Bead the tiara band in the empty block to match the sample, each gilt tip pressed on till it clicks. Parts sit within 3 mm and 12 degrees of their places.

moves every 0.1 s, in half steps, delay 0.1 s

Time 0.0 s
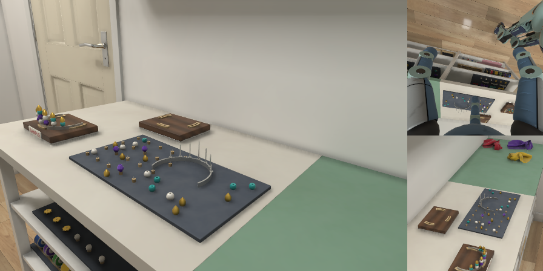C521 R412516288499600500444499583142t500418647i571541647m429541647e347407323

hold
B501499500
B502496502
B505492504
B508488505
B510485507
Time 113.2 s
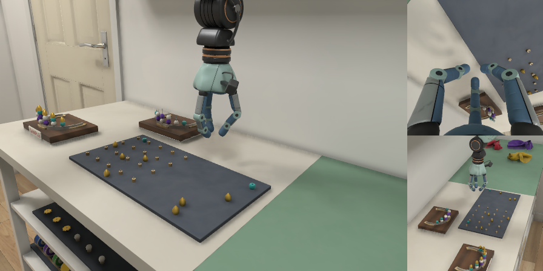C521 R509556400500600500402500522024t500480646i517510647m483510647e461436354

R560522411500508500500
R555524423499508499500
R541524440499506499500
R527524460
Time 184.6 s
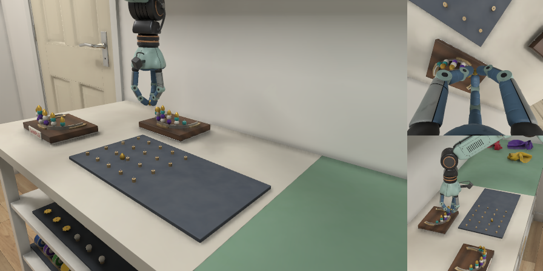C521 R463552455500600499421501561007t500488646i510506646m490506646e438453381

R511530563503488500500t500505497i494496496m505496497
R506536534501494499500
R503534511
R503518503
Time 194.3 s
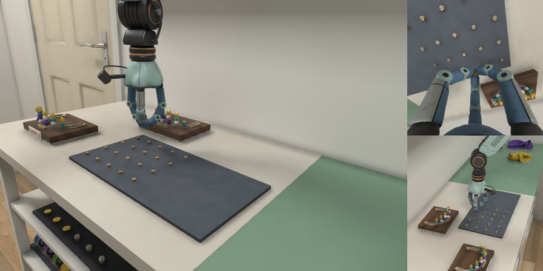C521 R467557422500600500504500600007t500489646i510506646m489506646e440431363

R566484596500524500500
R564490595501522499500
R563498591501522499500
R550512573501518499500
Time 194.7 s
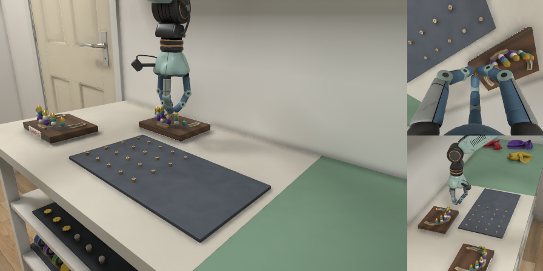C521 R481553442500600499522501598007t500489646i510506646m489506646e446446373

R535526550501512499500
R518530528
R504530510503502500500
R501518501
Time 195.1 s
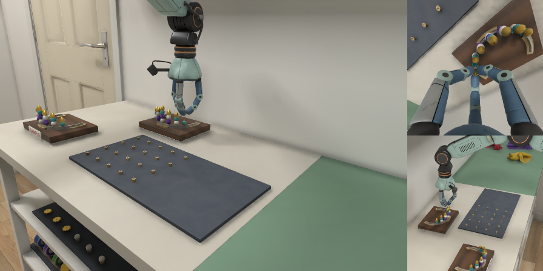C521 R487559451500600499529501596007t500489646i510506646m490506646e450463380

R500508500501500499500
R500500500
hold
hold
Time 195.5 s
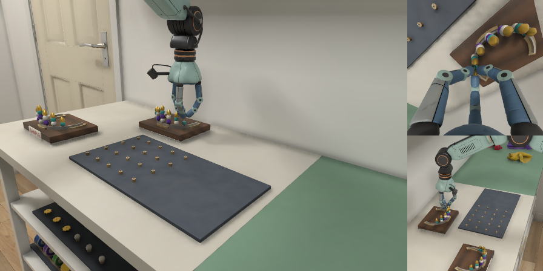C521 R488560451500600500529500596007t500489646i510506646m489506646e451464380

R499502499
R497502497
R499502499
R500502500
R500506500
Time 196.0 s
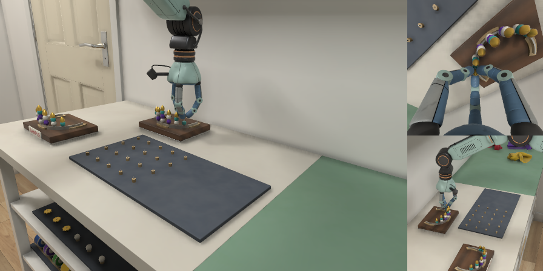C521 R487561451500600500529500596007t500489646i510506646m490506646e450464380

R500508500
R500508500
R500506500
R500506500
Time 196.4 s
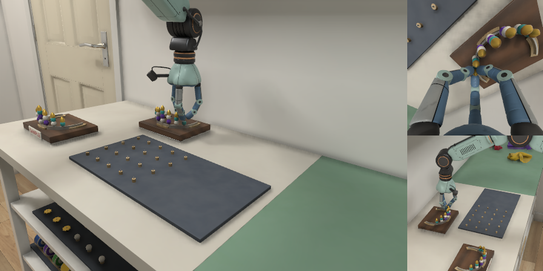C521 R487562451500600500529500596007t500489646i510506646m490506646e451464380

hold
hold
Rt500507496i491495495m509496495
R500508500t500513493i484491490m516492490
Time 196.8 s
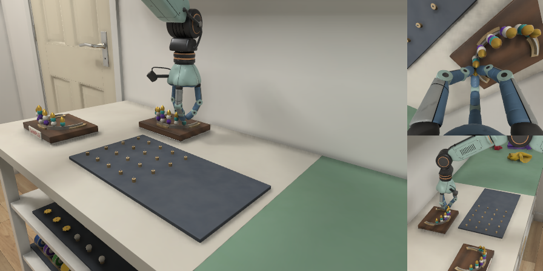C521 R487562451500600500529500596007t500489646i510506646m490506646e451464380

R500514500t500518490i478487485m522488485
R500516500t500517490i478487484
R500518500
R499520501i477488484
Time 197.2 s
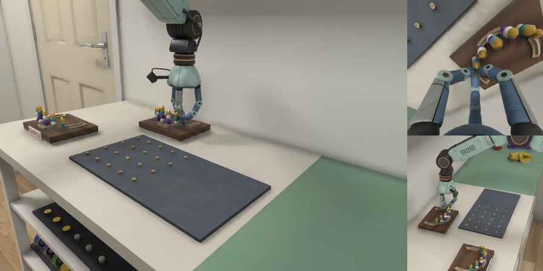C521 R487563451500600500529500596005t500490645i511505646m491506645e451465380

R499520501i478488485
R499516501
hold
R499512501
R499508501
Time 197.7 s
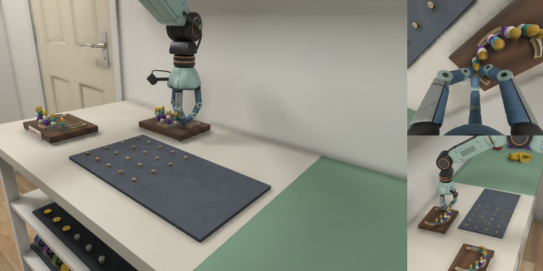C521 R487564451500600500529500596005t500490645i510505645m491505645e451466380

hold
R499508501
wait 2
R499506501
R499504501t500513493i482491489m516492490
Rt500504498i494497497m506497497
R499504501t500499500i501500500m499500500
Rt500497500i503501500m498501500
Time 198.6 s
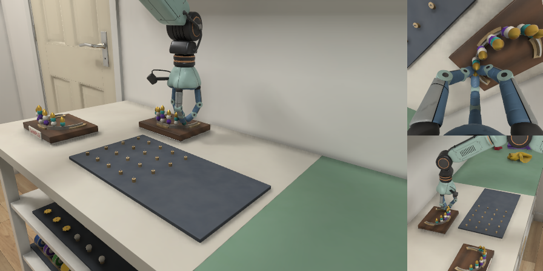C521 R487564451500600500529500596007t500489646i511505646m490506645e451465380

Rt500497500i503502500m497502500
R500502500
Ri501501500
Rt500498500i501501500
R500496500t500497501i501501501m499501501
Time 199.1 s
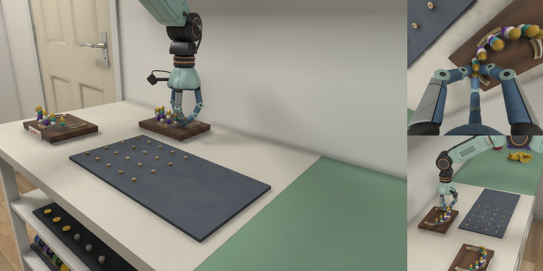C521 R487564451500600500529500596014t500486646i514507646m487508645e451465380

R500482500i501502501m498501501
R500464500t500495501i504503501m496502501
R500442500
R499426501t500494500i505503500m495503500
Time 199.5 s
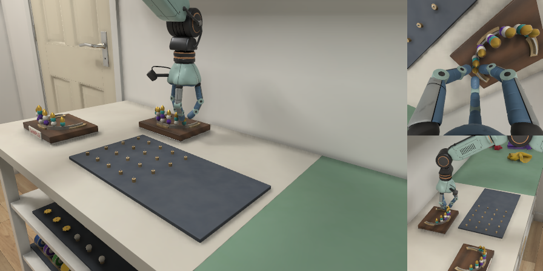C521 R487560451500600500529500596019t500482647i515509646m485509646e450463379

R497418511
R495420526
R491438547
R488462558
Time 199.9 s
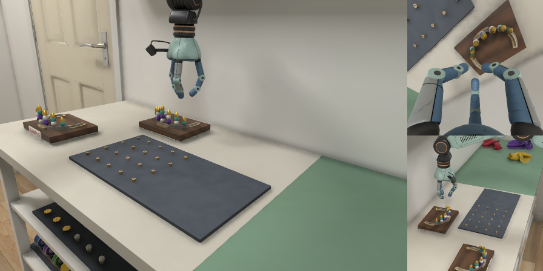C521 R487543454500600500529500596030t500477647i520511646m480511646e449458378

R488482553503500500500
R491496538506500497500
R498500520
hold
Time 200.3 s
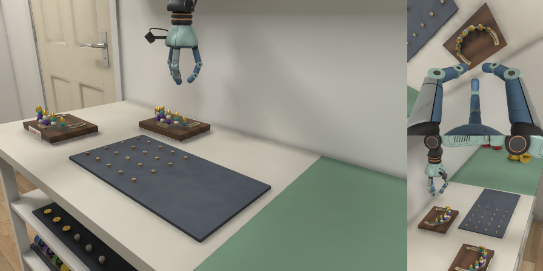C521 R484537465501600502529498596031t500476647i520512647m480512646e447472384

hold
hold
hold
hold
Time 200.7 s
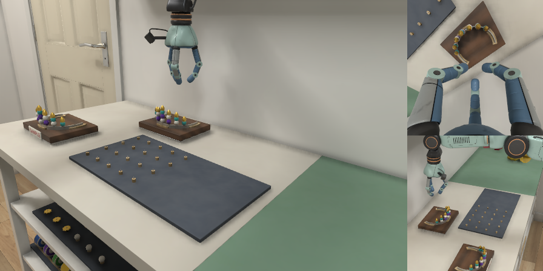C521 R484537465501600502529497596031t500476647i520512647m480512646e447474385

hold
hold
hold
hold
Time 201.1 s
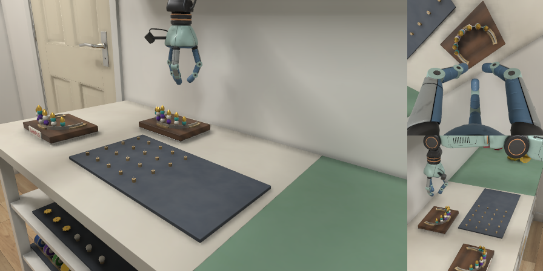C521 R484537465502600502529497596031t500476647i520512647m480512646e447474385

hold
hold
hold
hold
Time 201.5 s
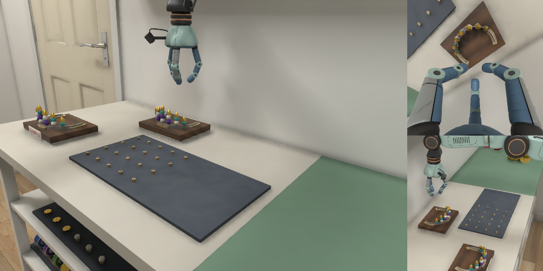C521 R484537465502600502529497596031t500476647i520512647m480512646e447474385

done
